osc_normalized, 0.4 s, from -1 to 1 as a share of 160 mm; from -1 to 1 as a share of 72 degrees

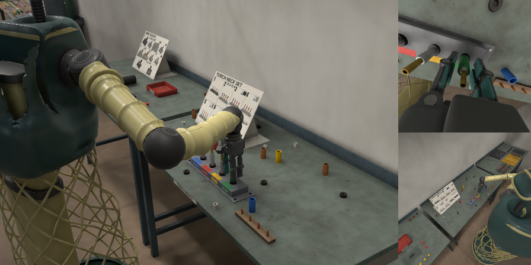R 362 -618 89, 0 0 -100, -40 -92 0, 39. Base. Camera -858 -1429 957, 71 56 -43, 60 -80 -5

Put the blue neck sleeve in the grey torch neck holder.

[0.004, 0.005, 0.003, 0.000, 0.000, 0.000, 0.33, 0.000, 0.000, 0.000]
